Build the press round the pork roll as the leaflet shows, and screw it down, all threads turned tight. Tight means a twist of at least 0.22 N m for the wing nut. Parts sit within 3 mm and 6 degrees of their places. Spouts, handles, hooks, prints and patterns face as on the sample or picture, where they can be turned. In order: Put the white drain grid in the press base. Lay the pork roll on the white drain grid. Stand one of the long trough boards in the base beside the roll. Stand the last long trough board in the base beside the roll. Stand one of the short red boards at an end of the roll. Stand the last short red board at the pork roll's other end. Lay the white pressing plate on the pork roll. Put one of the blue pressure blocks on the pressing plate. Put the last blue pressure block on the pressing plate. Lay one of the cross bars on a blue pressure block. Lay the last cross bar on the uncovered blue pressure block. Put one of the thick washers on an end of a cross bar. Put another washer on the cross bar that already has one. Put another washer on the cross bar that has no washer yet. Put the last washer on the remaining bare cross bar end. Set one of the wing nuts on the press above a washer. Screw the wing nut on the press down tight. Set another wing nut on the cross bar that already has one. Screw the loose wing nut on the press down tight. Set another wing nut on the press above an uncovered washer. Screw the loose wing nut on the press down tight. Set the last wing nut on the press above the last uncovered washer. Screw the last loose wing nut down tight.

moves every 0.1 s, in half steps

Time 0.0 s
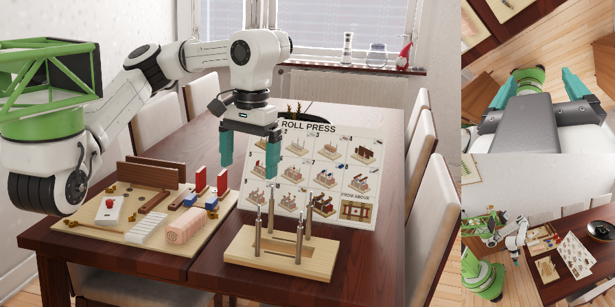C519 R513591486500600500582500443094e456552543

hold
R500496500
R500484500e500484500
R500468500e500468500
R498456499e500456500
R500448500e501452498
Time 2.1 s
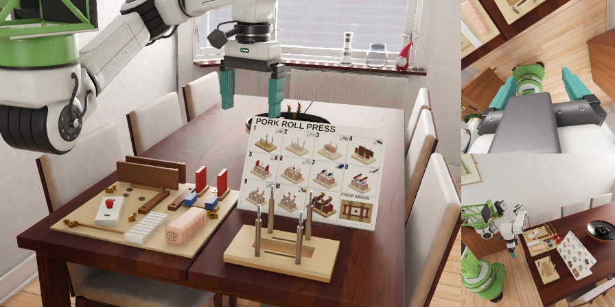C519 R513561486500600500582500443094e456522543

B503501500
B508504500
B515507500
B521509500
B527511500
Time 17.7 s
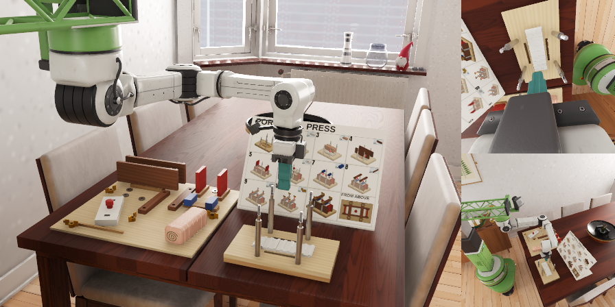C519 R537625544500600500468500405000e471569592

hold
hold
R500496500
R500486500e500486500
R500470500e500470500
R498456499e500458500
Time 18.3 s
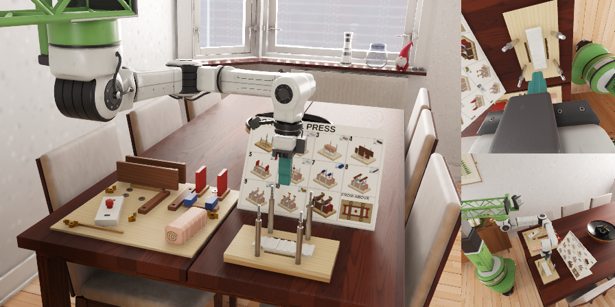C519 R537621544499600500468500405000e471566592

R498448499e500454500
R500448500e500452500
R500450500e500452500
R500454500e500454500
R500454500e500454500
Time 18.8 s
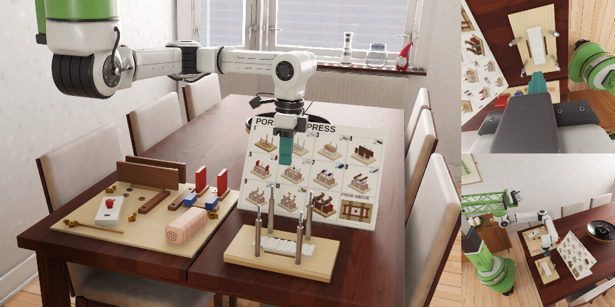C519 R537608544499600500468500405000e471553592

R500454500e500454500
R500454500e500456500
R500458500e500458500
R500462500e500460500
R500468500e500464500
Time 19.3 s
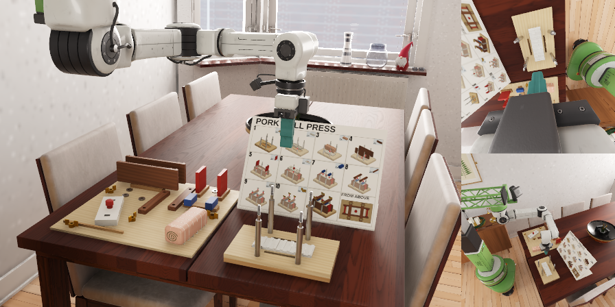C519 R537597544499600500468500405000e471542592

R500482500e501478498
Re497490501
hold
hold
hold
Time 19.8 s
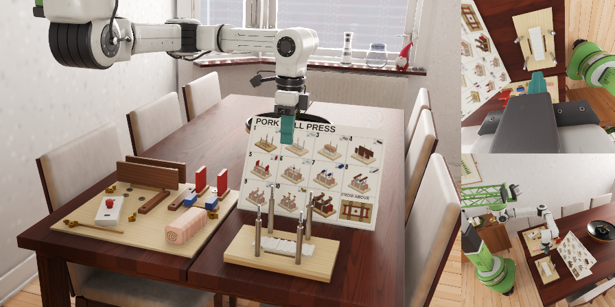C519 R537595544500600500468500405000e471539592

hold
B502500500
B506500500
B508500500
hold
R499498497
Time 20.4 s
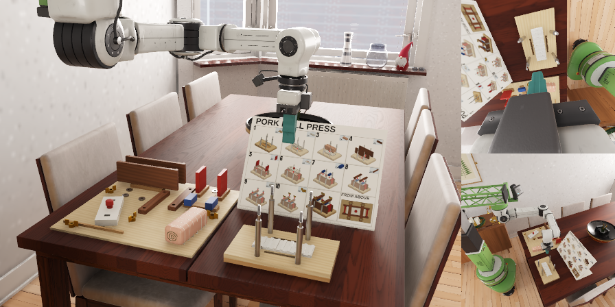C519 R539596546499600500468500405000e472539594

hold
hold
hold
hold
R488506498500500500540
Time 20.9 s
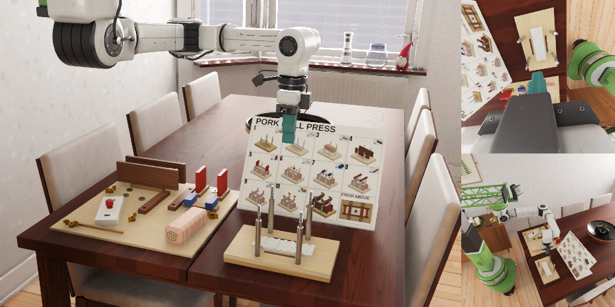C519 R538595546499600500468500405000e472539594

R473516498500500500540
R453530497500500500540
R434542495500500500540
R418552492500500500540
R412556492500500500540e434534516
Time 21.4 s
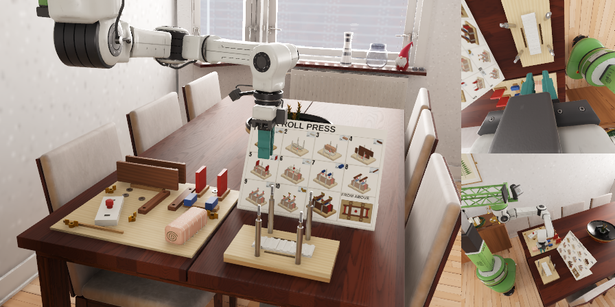C519 R522606545500600501468500405024e462545597

R410558494500500500540e430528515
R410558492500498500540
R408558491500498500537
R408556491
R410556494
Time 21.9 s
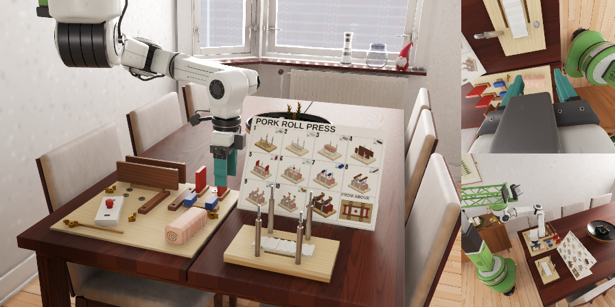C519 R501620543500600501469501405064e442554600

R410558494
R410558494
R408558493e416514492
R410556492e416508492
R410556492
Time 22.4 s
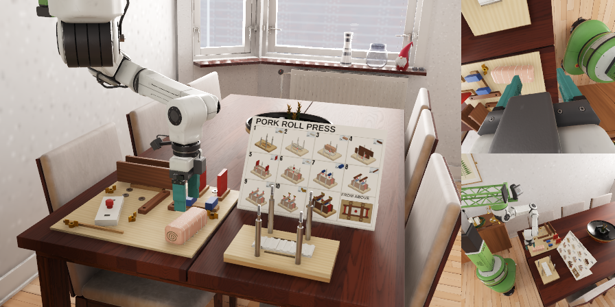C519 R475637541500600501469501405074e420559598

R410558492
R414560493
R428564495
R444564497
R469552498
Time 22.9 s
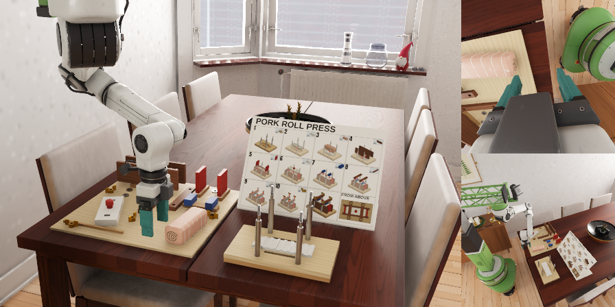C519 R457652539500600501469501405074e402562593

R490538499
R500520500
R500506500498500499500
hold
hold
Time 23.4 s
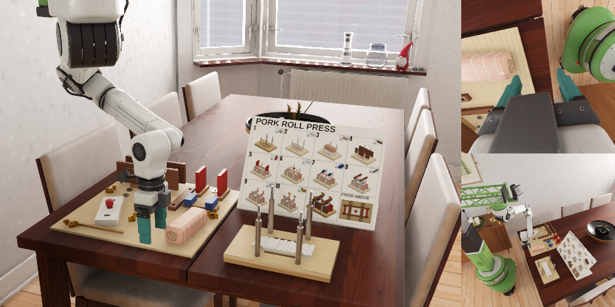C519 R455657539500600500469500405074e401564592

hold
R506486500
R516470501
R544456502
R568450503
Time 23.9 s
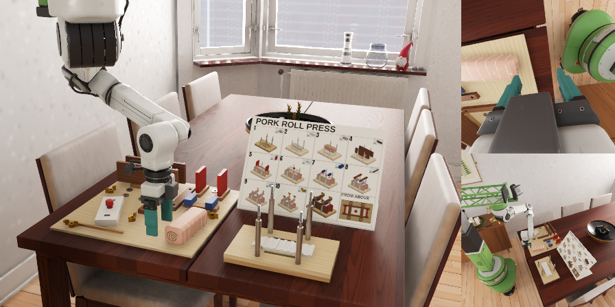C519 R462651540500600500469500405074e404563593

R591450504
R601452506
R606454505
R606454505
R606454505
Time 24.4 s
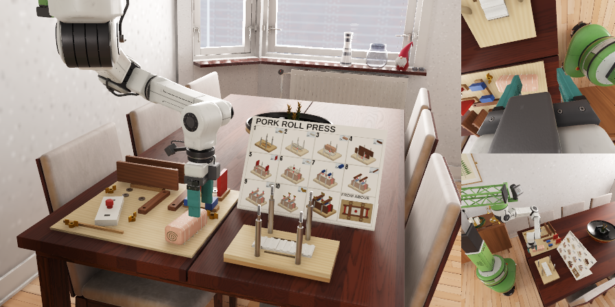C519 R486639541500600500469500405074e427564597

R606454505
R605454507
R605454507e594478497
R605454507
R606456505500502500500
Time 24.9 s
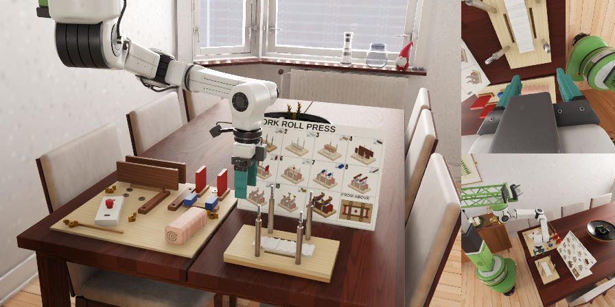C519 R516626543500600500469500405074e451561597

R604462504
R599474505
R580498505
R558520504e542500482
R529534501
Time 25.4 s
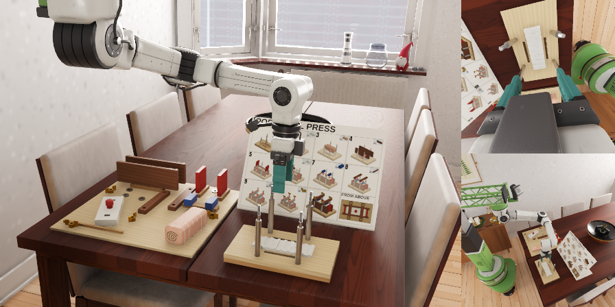C519 R537624544499600500468499405074e469558591

R510534501
R500524500501500498500
hold
hold
hold
hold
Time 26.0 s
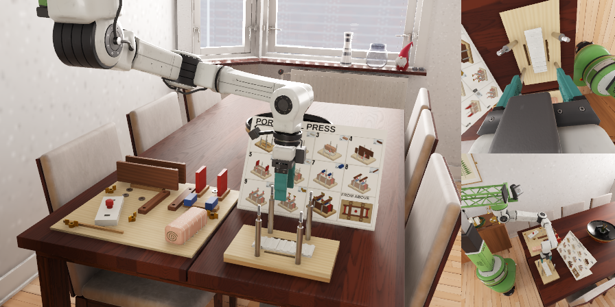C519 R538628544500600500468500405074e470560590

R500512500
R500530500
R500558500
R500580500
R500596500e500544479
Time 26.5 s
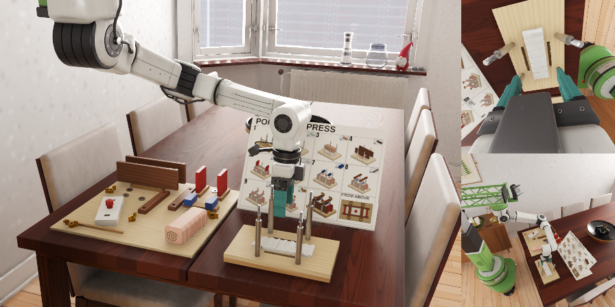C519 R538642544500600500468500405074e469567588

R500604500e501544477
R500600500
R498588499
R500564500
R499542502
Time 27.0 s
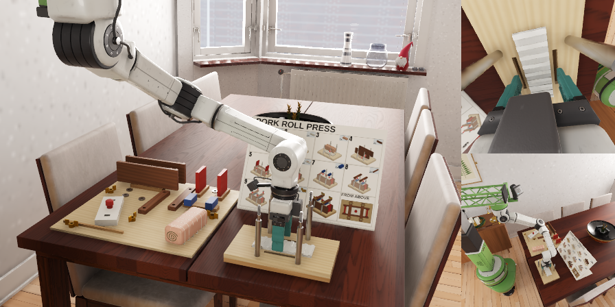C519 R538665544500600500468500405074e469578582

R500520500
hold
hold
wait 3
R500500500502500501460
R500500500502500501460
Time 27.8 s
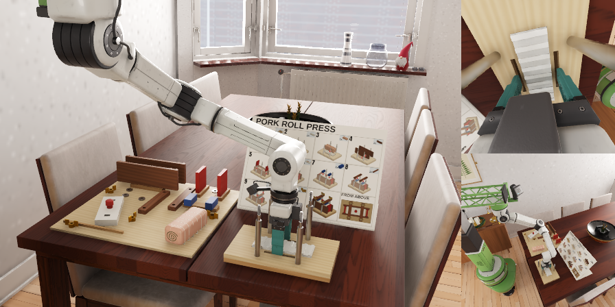C519 R538666544500600500468500405074e469579581

R500500500500500500460
hold
R500498500500500500460
R500498500500500500460
R500500500500500500490
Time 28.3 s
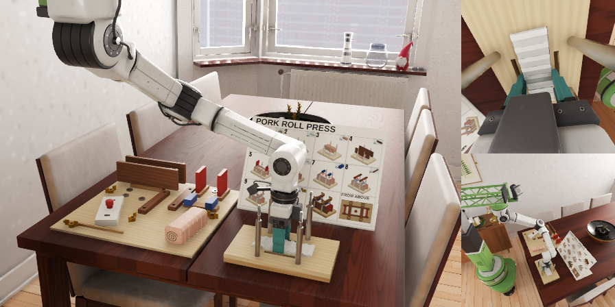C519 R538666544500600501468500405054e469579581

R500500500500500500490
R500496500500500500490
R500486500
R500474500
R500468500
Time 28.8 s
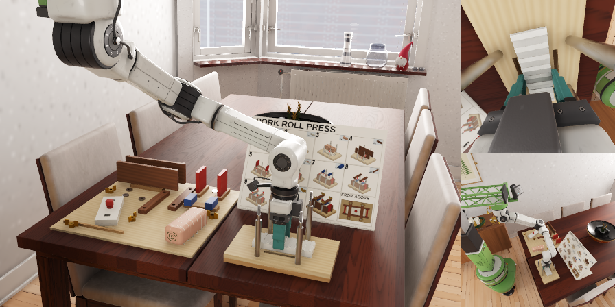C519 R538663544500600500468500405054e469578582

R498468499e501480511
R498478499
hold
hold
hold
hold
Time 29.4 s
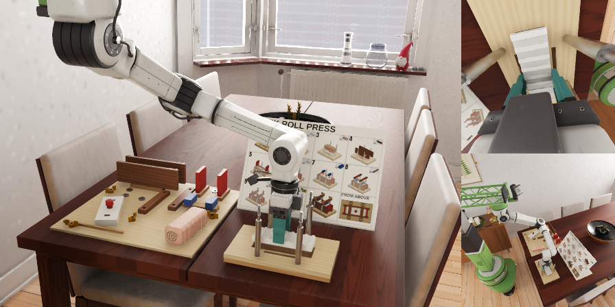C519 R538660544500600500468500405054e469575583

R500510500
R498520499
R498526499
R500524500
R501520498
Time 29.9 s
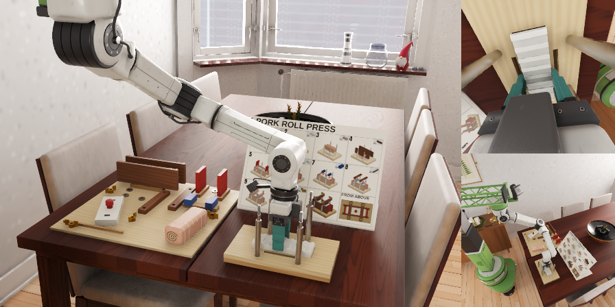C519 R537665544500600500469500405054e469578581

R501512498
R500506500
hold
R500500500
hold
hold
R500500500500500500522
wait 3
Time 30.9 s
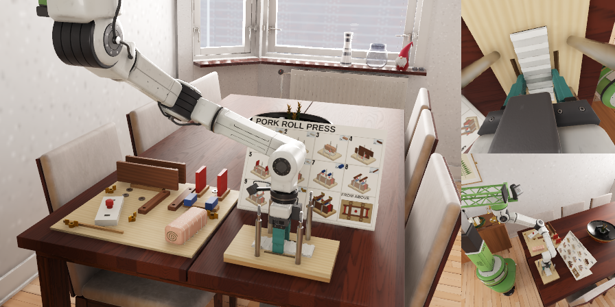C519 R538666544500600500468500405059e469579581

hold
hold
hold
hold
R500492500
R500480500
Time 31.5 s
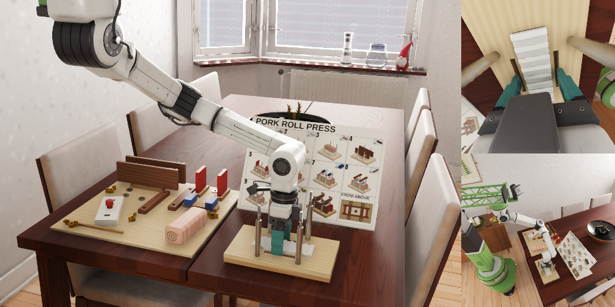C519 R538666544500600500468500405076e469579581

R500458500
R498432499e503464522
R500412500
R500400500
R500394500
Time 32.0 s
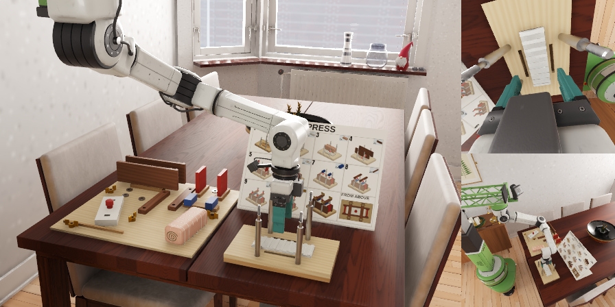C519 R538650544500600500468500405076e469570586

R500394500e505444523
R494402500499496502500
R484418505499490502500
R466440514500478500500
R443464521500464500500
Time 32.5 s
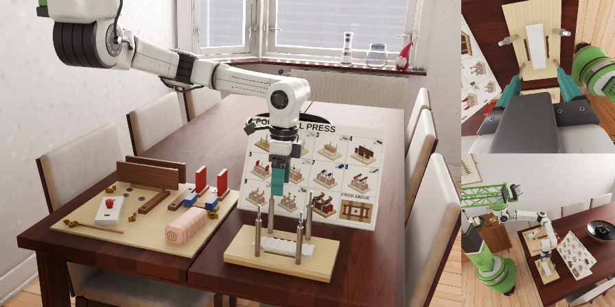C519 R534624546500600500476500403076e466559592

R424488528500450500500e420504527
R409510534500442500500e402516523
R404524536500438500500e392526515
R404532536499438502500e386532507
R405534534499438502500e383532498
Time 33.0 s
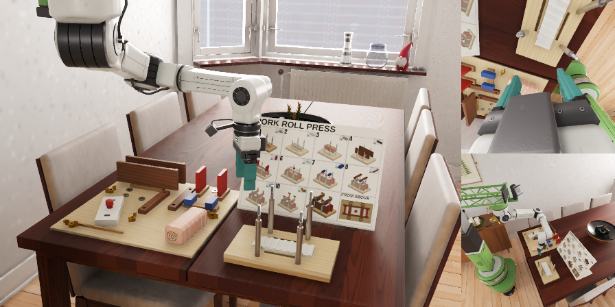C519 R511627554500600500527500404076e440564597

R405534534500438500500e380530488
R405536534500440500500e378528481
R407536535500440500500e379526471
R409540534499440502500e384524462
R414546533499444502500e390522456
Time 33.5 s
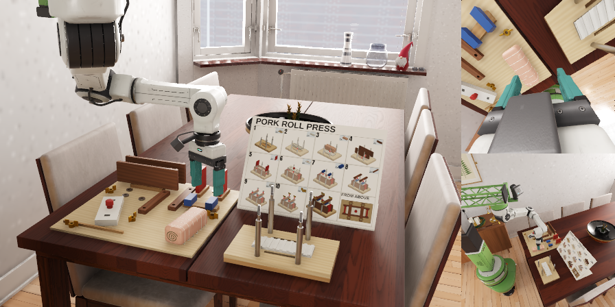C519 R486637563500600500575500433076e408571591

R426554526500454500500e410522454
R445560520500466500500e436522458
R468556513500478500500
R487546506
R497530501
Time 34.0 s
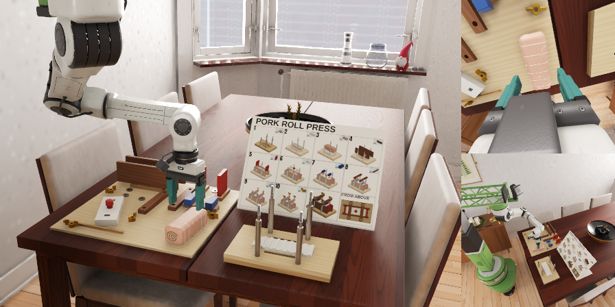C519 R474651568500600500590500456076e393577581

hold
R500502500
hold
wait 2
R500508500
R500520500
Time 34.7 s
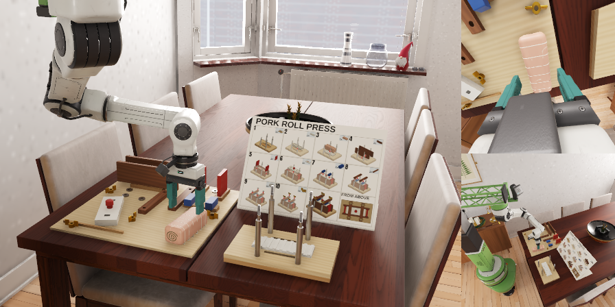C519 R474653568500600500590500456076e393578581

R500534500
R500544500502500501500
R500552500
R501554498
R498544499
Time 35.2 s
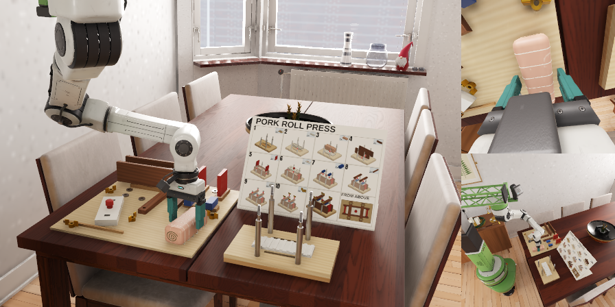C519 R474665568500600500590500456076e395583578

R500530500
R500514500
hold
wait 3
R500500500500500500470
hold
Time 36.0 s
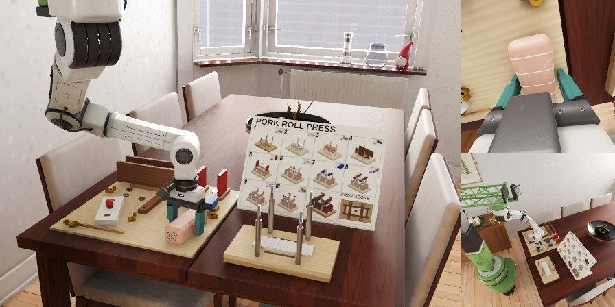C519 R474669568500600501590500456076e395585577

hold
hold
hold
hold
hold
